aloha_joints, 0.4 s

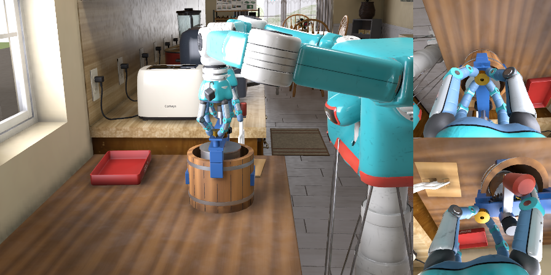R joints 97 47 -73 103 103 -91 43, 428 -117 222, 0 0 -100, 84 55 0, 20, tips 0 -17 122, 80 0 120, 0 16 123, -85 0 118. L joints 100 35 -76 90 -77 90 112, 449 50 220, 1 0 -100, 81 59 1, 21, tips 0 17 122, 17 0 122, 0 -17 122, -17 0 122. Torso joints 436. Base. Camera 455 1204 534, 1 -96 -28, -100 -1 -3
[1.754, 0.608, -1.321, 1.571, -1.346, 1.574, 1.953, 0.17, 0.000, 0.017, 0.122, 0.017, 0.000, 0.122, 0.000, -0.017, 0.122, -0.017, 0.000, 0.122, 1.684, 0.821, -1.277, 1.793, 1.803, -1.592, 0.751, 0.15, 0.000, -0.017, 0.122, 0.080, 0.000, 0.120, 0.000, 0.016, 0.123, -0.085, 0.000, 0.118, 0.436, 0.000, 0.000, 0.000]

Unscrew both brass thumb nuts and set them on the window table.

[1.759, 0.610, -1.317, 1.571, -1.342, 1.579, 1.950, 0.04, 0.000, 0.004, 0.115, -0.003, 0.000, 0.110, 0.000, 0.002, 0.111, 0.003, 0.000, 0.111, 1.687, 0.822, -1.275, 1.794, 1.805, -1.594, 0.756, 0.04, 0.000, -0.006, 0.117, 0.075, 0.000, 0.122, 0.000, 0.000, 0.115, -0.086, 0.000, 0.117, 0.436, 0.000, 0.000, 0.000]
